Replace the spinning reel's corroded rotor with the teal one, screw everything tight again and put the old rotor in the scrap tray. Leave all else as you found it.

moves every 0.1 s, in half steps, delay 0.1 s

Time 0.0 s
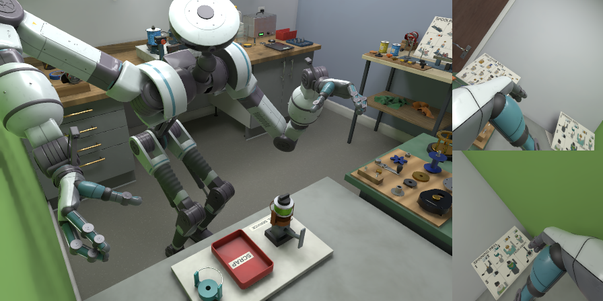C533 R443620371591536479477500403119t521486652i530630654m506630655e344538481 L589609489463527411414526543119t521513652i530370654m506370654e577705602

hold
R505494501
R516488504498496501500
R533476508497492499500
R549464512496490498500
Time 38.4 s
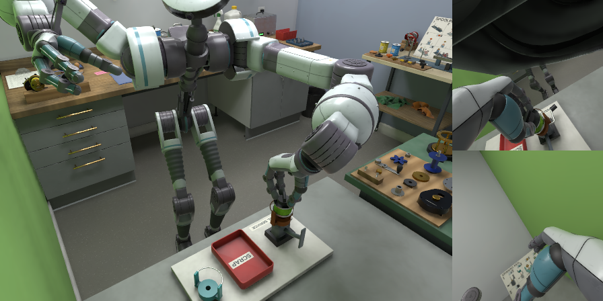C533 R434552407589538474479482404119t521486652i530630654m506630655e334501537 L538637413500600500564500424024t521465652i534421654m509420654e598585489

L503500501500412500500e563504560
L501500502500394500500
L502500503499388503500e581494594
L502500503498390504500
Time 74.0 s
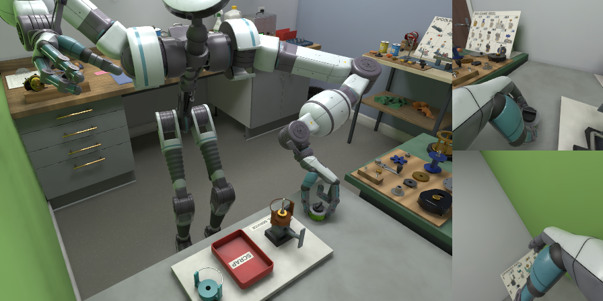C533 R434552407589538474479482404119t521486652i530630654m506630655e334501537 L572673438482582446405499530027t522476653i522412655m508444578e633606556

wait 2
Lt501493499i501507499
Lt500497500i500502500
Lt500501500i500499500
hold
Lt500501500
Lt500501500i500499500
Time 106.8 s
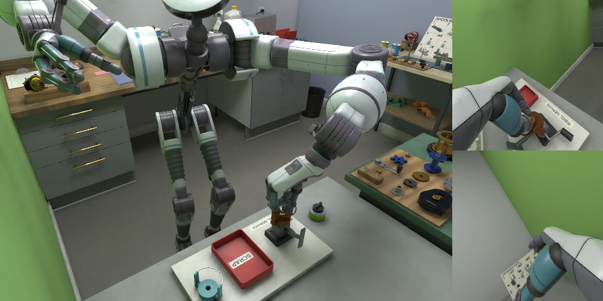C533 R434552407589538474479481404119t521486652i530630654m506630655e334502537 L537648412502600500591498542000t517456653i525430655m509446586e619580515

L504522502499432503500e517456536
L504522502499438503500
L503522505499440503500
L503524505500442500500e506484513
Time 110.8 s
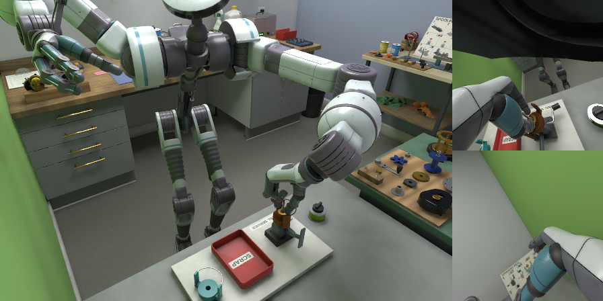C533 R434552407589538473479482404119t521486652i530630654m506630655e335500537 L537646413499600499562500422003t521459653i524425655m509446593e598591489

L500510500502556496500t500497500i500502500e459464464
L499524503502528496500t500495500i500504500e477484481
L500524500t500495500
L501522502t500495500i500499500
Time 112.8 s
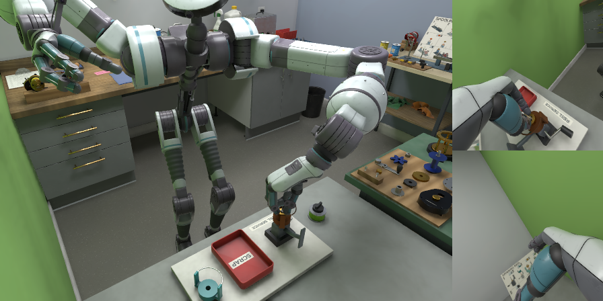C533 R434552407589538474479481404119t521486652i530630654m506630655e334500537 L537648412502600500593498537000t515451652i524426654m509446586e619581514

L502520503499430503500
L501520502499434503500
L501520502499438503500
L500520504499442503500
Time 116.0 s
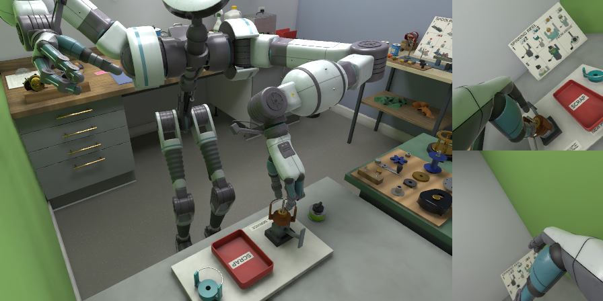C533 R434552407589538474479481404119t521486652i530630654m506630655e334501537 L537639413508600500468502595015t521467653i523417655m509446593e616577511

L498498501502574496500t500504500i499496500e534498552
L500496500501574497500t500507500i499494500
L501496502501574497500t501510500i499490500
L500498504498574497500t500511500i499489500e520502537
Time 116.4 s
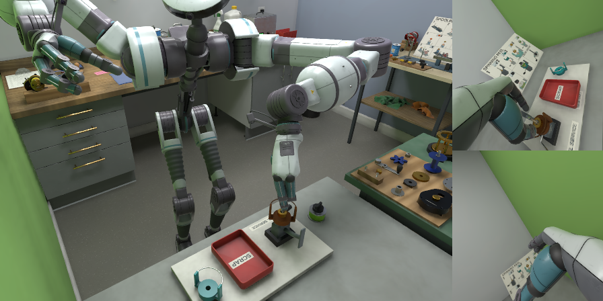C533 R434552407589538474479481404119t521486652i530630654m506630655e334501537 L537638413512599497523501597025t521474653i522410655m509446593e622577520

L501500506495574496500t500511500i499489500
L501500506492572495500t500512500i500489500
L502504508491570496500t500512500i500489500
L503504510491568496500t500512500i500489500
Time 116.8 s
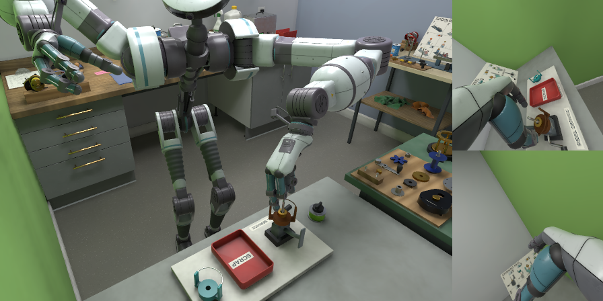C533 R434552407589538474479481404119t521486652i530630654m506630655e334501537 L537638414512598485570503572046t521488654i521396655m509446593e625579526

L505504509491566496500
L502504508491568496500e502550503
Re500498500 L502504508491570496500e499556494
L505506509492570495500
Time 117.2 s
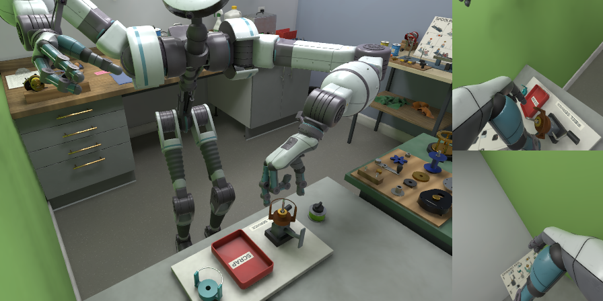C533 R434552407589538473479481404119t521486652i530630654m506630655e335500537 L538638416505596472596503529058t521496654i521389655m509446593e626587527

L504508507492564495500
L501502506493556497500
L501504506496542498500
L501502502498528497500e491500482
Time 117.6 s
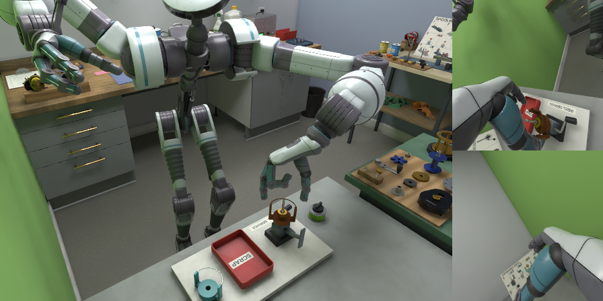C533 R434552407589538474479481404119t521486652i530630654m506630655e334501537 L538639417495594466599501488058t521496654i521389655m509446593e624594523

L500502500501514497500
L498500501
hold
L501500502500500500500
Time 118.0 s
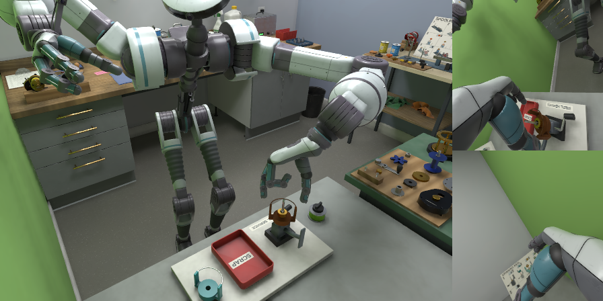C533 R434552407589538474479482404119t521486652i530630654m506630655e334502537 L538639417494594466598500482058t521496654i521389655m509446593e623593522

hold
hold
L500504500497500499500
L500508500494500501500
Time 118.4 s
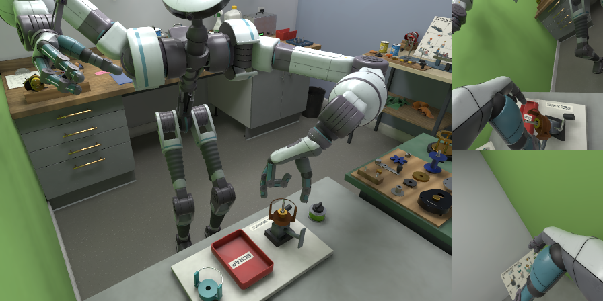C533 R434552407589538474479482404119t521486652i530630654m506630655e334502537 L538640417494594465598499482058t521496654i521389655m509446593e624593522

L500512500488500503500
L500518500483498503500
L500524500480498503500
L500526496480500503500
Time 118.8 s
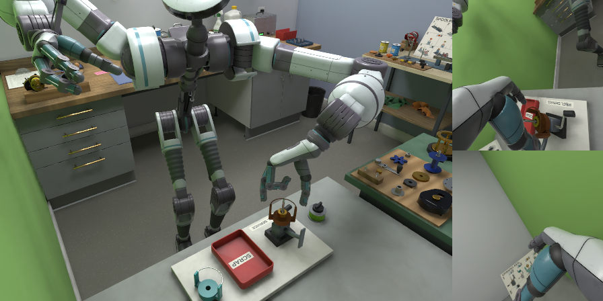C533 R434552407589538474479482404119t521486652i530630654m506630655e334502537 L538643416493589455598499483058t521496654i521389655m509446593e626597527

L499524494486500504500
L499520494490500503500
L499516494
L500510496
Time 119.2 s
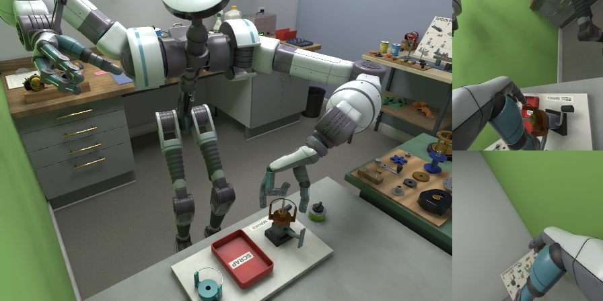C533 R434552407589538474479482404119t521486652i530630654m506630655e334502537 L537647415491585449598500483058t521496654i521389655m509446593e626601530

L501504497
hold
hold
Li500499500
Lt500496500i500502500
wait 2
Lt500497500i500502500
Lt500497500
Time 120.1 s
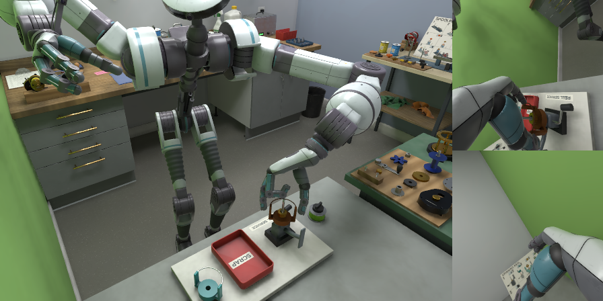C533 R434552407589538474479482404119t521486652i530630654m506630655e334502537 L538648414491585449598500483051t521490653i521392655m509446593e626601529

Lt500497500i500502500
Lt500497500i500502500
Lt500497500
Lt500497500i500502500
Lt500501500i500502500
Li500502500
Li500503500
Lt500501500
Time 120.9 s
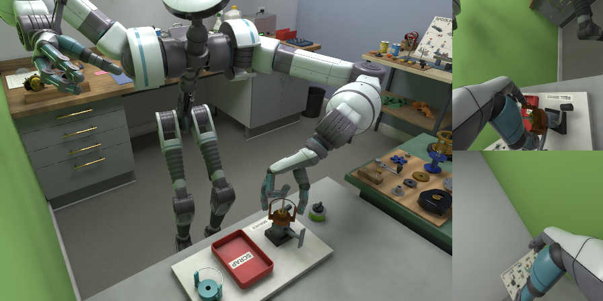C533 R434552407589538474479482404119t521486652i530630654m506630655e334502537 L537648414491585449598500483048t521490654i521396655m509446593e626601529

Li500503500
Li500503500
Li500498500
Lt500497500i500501500
Lt501493500i501505500m500500497
Lt501490499i501509499m500501496
hold
L500498500t500490499i501510499m500500496
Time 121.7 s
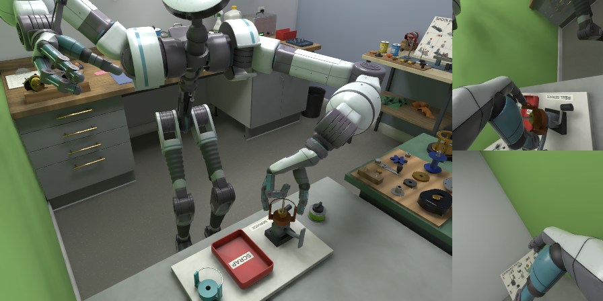C533 R434552407589538474479482404119t521486652i530630654m506630655e334502537 L538648414491585449598500483045t522488653i522398655m509446590e626601529

L500494500t500490500m500500496
L500488500m500500496
L498486501m500500496
L498488501
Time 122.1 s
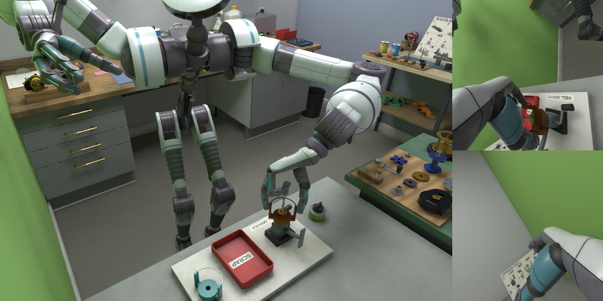C533 R434552407589538474479482404119t521486652i530630654m506630655e334502537 L538646414491585449598500483045t521488653i522398655m509446585e626601529

L500490500m500500496
Le500490500
Lm500499497
hold
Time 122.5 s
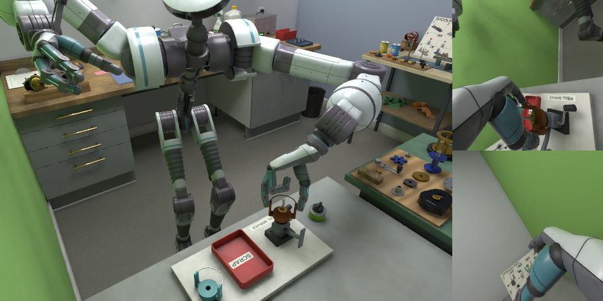C533 R434552407589538474479481404119t521486652i530630654m506630655e334501537 L537645414491585449598500483045t521488653i522398655m509446581e626599529

hold
L500492500m500499499
L500482500
L500470500
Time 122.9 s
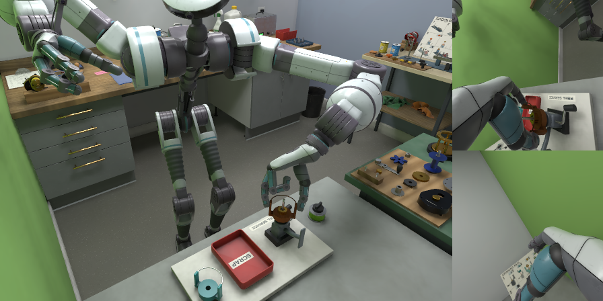C533 R434552407589538474479482404119t521486652i530630654m506630655e334501537 L537644414491585449598500483046t521488653i522398655m509445579e626599529

L500460500
L498450501
L497444499500498500500e501468495
L495444496500494500500
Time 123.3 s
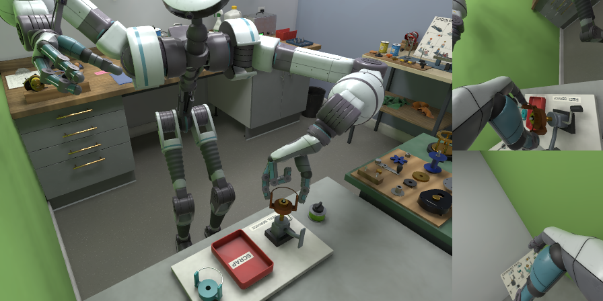C533 R434552407589538474479481404119t521486652i530630654m506630655e334501537 L537635414491585449598500483046t521488653i522398655m509444579e626594528

L488450491500488500500
L473462483500476500500
L465478477500464500500
L455492472500456500500
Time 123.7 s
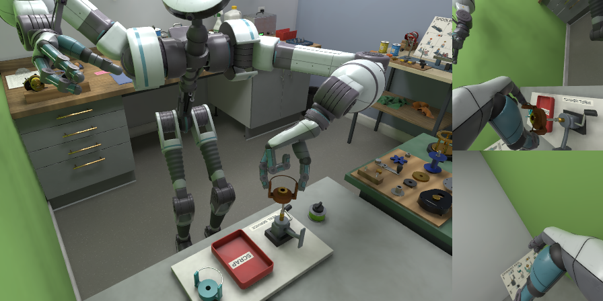C533 R434552407589538474479481404119t521486652i530630654m506630655e334502537 L534625412498585448600500496046t521488653i522398655m509444579e625588525

L449500466499450498500
L445506463497446499500e472482449
L445508463497444499500e461502437
L446516465498442501500
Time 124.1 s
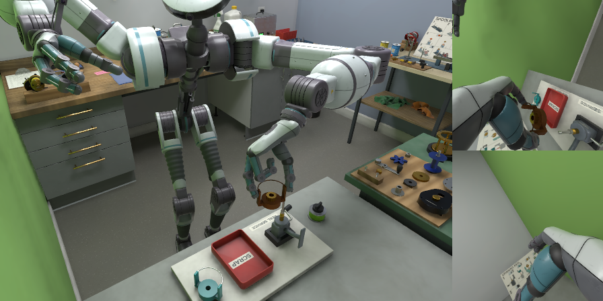C533 R434552407589538474479481404119t521486652i530630654m506630655e334501537 L524626405518586452594499533046t521488653i522398655m509444579e619584514

L449524466497440499500
L453532465497440499500
L457540468496438498500
L462548472496438498500
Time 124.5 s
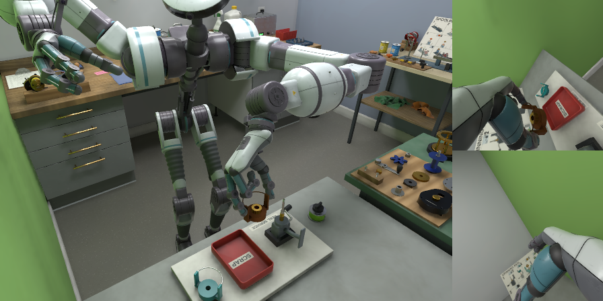C533 R434552407589538474479481404119t521486652i530630654m506630655e335501537 L515631397537586464571499571046t521488653i522398655m509444579e606587497

L466552474496440498500e421528424
L471554476497448499500e424524434
L476560480499458498500e432528446
L483560487499470498500e449534463
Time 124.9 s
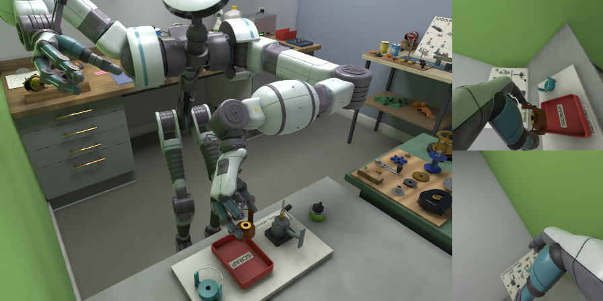C533 R434552407589538474479482404119t521486652i530630654m506630655e335501537 L509642393548586481537500593046t521488653i522398655m509444579e591593484

L489554493498480497500e465530477
L496546498
L500532500499498498500
L501518502
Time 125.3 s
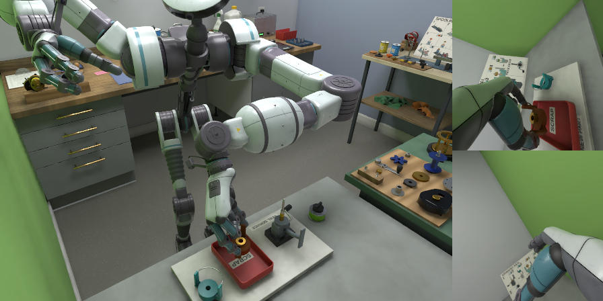C533 R434552407589538474479482404119t521486652i530630654m506630655e334501537 L507653391551585487525500597046t521488653i522398655m509444579e586599481

hold
L500500500
hold
hold
L500504500
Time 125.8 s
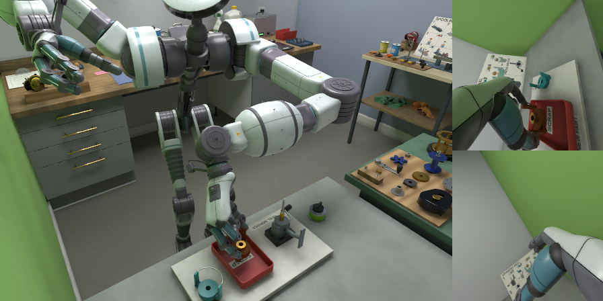C533 R434552407589538474479482404119t521486652i530630654m506630655e334501537 L507654391551585487525500597046t521488653i522398655m509444579e586599481

L500510500
L500520500
L500530500
L500532500
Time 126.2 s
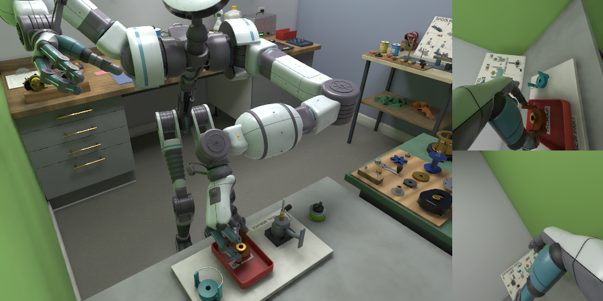C533 R434552407589538474479481404119t521486652i530630654m506630655e334501537 L507659391551585487525500597046t521488653i522398655m509444579e586602481

L498524501e497508499
L498512501
hold
hold
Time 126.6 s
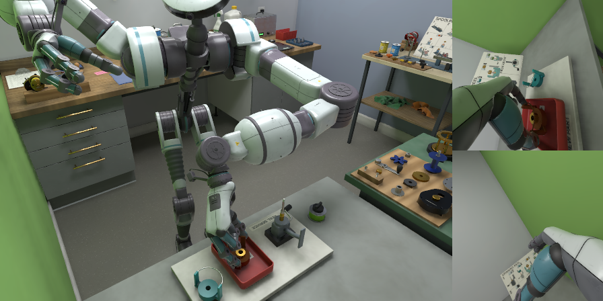C533 R434552407589538474479482404119t521486652i530630654m506630655e334501537 L507662391551585487525500597046t521488653i522398655m509444579e586603481

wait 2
L500504500
L500508500
L500512500
L500510500
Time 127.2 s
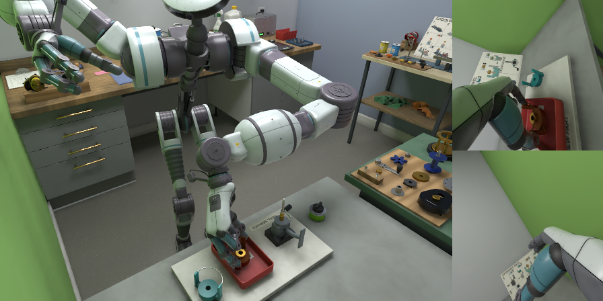C533 R434552407589538474479482404119t521486652i530630654m506630655e334501537 L507663391551585487525500597046t521488653i522398655m509444579e586604481

L500500500
Lt502490500
hold
hold
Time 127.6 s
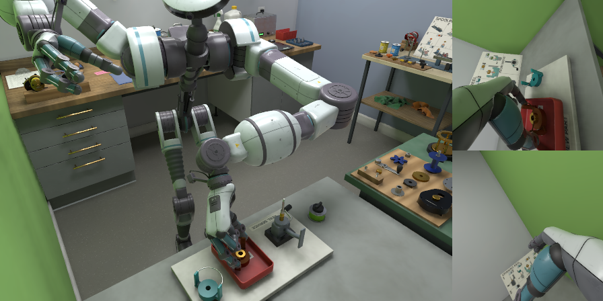C533 R434552407589538474479482404119t521486652i530630654m506630655e334501537 L507663391551585487525500597046t521488653i522398654m509444579e586604481

hold
L500500500
Lt501491500i500509500
Lt501496500i500504500
Lt500501500i501500500
Li501499500
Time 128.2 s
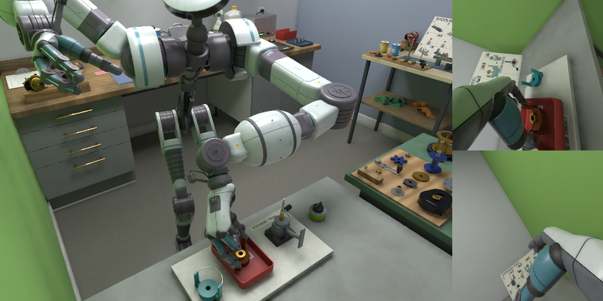C533 R434552407589538474479482404119t521486652i530630654m506630655e334501537 L507663391551585487525500597047t521488653i521398655m509444579e586604481

Lt500501500i500499500
Lt500501500
Lt500502500i500498500
Lt500506500i500493500m500501502
Lm500501507
Lt500503500m500502509
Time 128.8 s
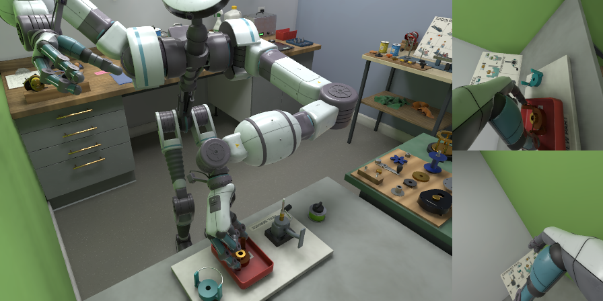C533 R434552407589538474479482404119t521486652i530630654m506630655e334501537 L507663391551585487525500597054t521493653i522392655m509445580e586604481

Li500499500m500501509
L498494501m500500507
L496486500
L493472500500502500500m499499503
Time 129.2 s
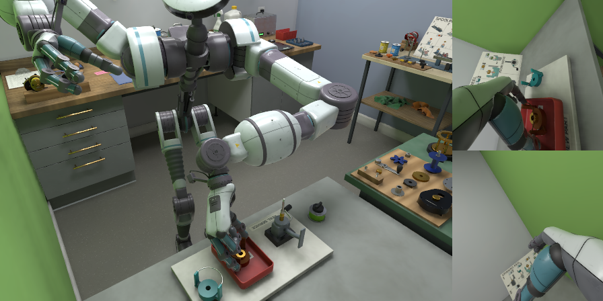C533 R434552407589538474479482404119t521486652i530630654m506630655e334501537 L507663391551585487525500597056t521495653i522390655m509446591e586604481

L488462500500506500500
L486458499500516500500m500500501
L484462496501528502500e517474508
L485474491501542502500e530476519
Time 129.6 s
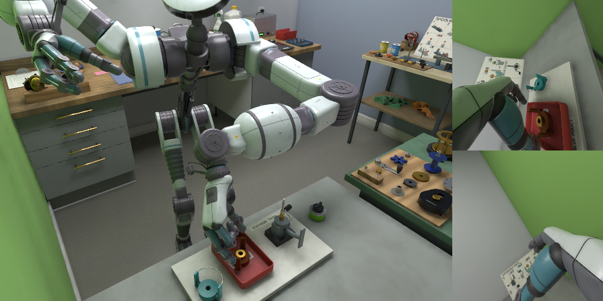C533 R434552407589538474479482404119t521486652i530630654m506630655e334501537 L504655391550585483533500594057t521495653i522390655m508446593e587599481

L487486487501556502500e541482529
L490494483501562502500e543488532
L490496480499566503500e540486532
L490500480501568502500e532480525
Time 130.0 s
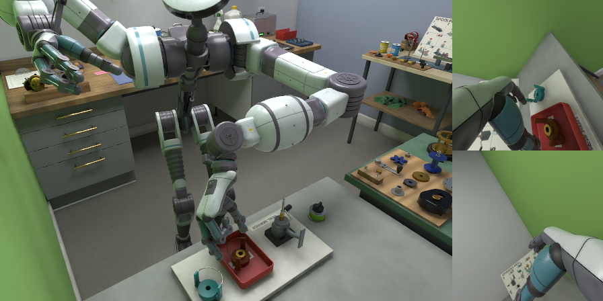C533 R434552407589538474479481404119t521486652i530630654m506630655e334501537 L500652387539585465568499573056t521495653i522390655m509446593e595595487

L490500480501568502500e527474521
L490500480500562504500e512460509
L496500482500554504500e504464502
L496500482502548503500
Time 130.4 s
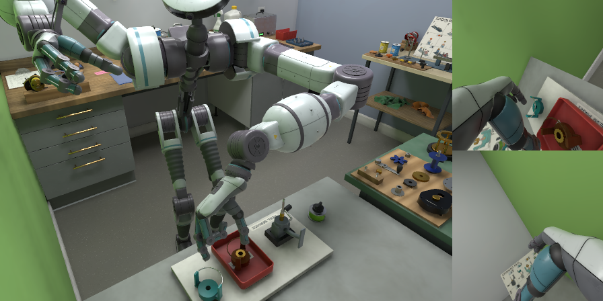C533 R434552407589538474479481404119t521486652i530630654m506630655e334501537 L497652383519585451594499534056t521495653i522390655m509446593e598588489

L494504483501548502500
L494508483501548502500e488556491
L493506481501550502500t500501500i500499500e477590489
L492508479501556502500e457608479
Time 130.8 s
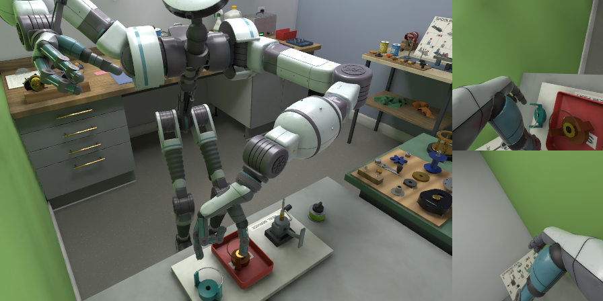C533 R434552407589538474479482404119t521486652i530630654m506630655e334501537 L495652379500585448600499499056t521495653i522390655m509446593e595598487

L492506475501560502500e441582468
L491510477501556502500e437544461
L490504480500548500500
L492504486501534497500
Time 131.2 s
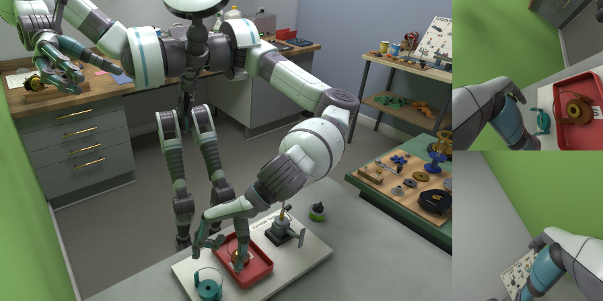C533 R434552407589538473479482404119t521486652i530630654m506630655e335501537 L492653375477585452591501458057t521495653i522389655m509446593e583610480

L496504493501520497500
L498502497
L502500499502502499500
L502500499
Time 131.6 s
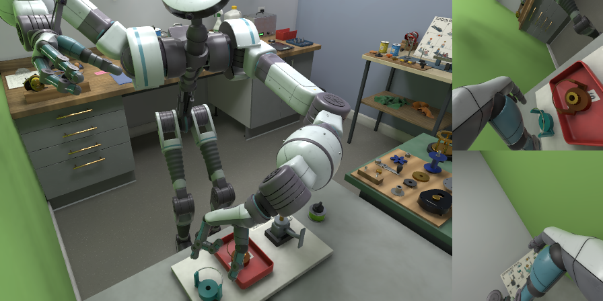C533 R434552407589538474479482404119t521486652i530630654m506630655e334501537 L491653373471585456584500446057t521495653i522389655m509446593e578610478

hold
hold
L499506498
L495512496
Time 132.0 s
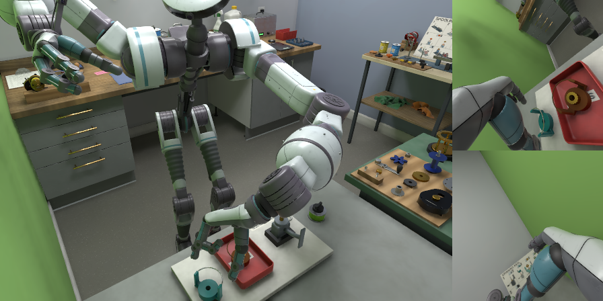C533 R434552407589538474479482404119t521486652i530630654m506630655e334501537 L491654373472585456584500446057t521495653i522389655m509446593e578610477

L493520493500502500500
L489524490
L488528488
L489530486
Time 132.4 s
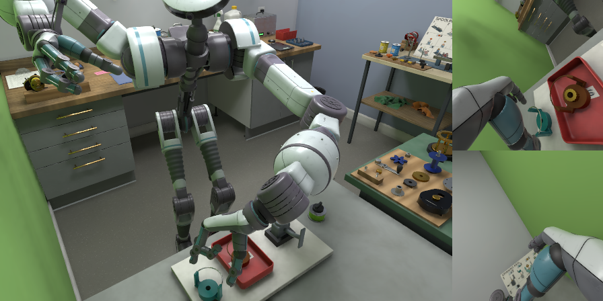C533 R434552407589538474479481404119t521486652i530630654m506630655e334501537 L489658371471585457584501445057t521495653i522389655m509446593e574613476

L491526489500502500500e481506493
L492520491e485502495
L496512493
L498510497
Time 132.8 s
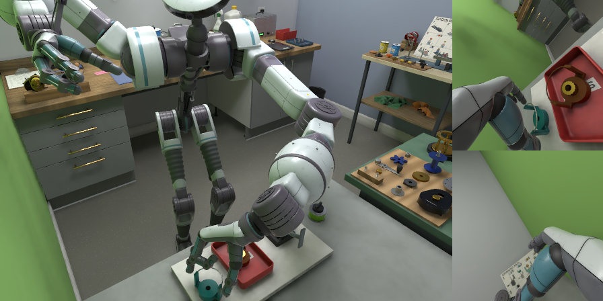C533 R434552407589538474479481404119t521486652i530630654m506630655e334501537 L488663369470585457583501445057t521495653i522389655m509446593e571614474

hold
hold
hold
Lt500497500i500504500
Lt500496500i500505500
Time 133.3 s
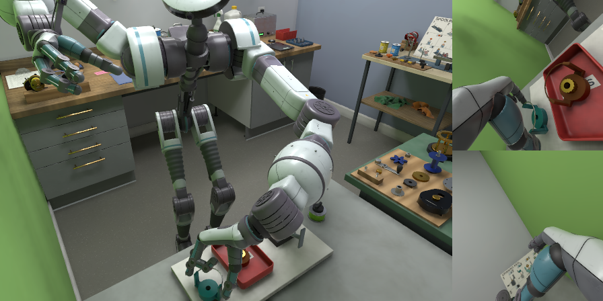C533 R434552407589538474479481404119t521486652i530630654m506630655e334501537 L487664369471585457583501445057t521495653i522390655m509446593e570615474

Lt500496500
Lt500496500i500505500
Lt500496500i500505500
Lt500496500i500505500
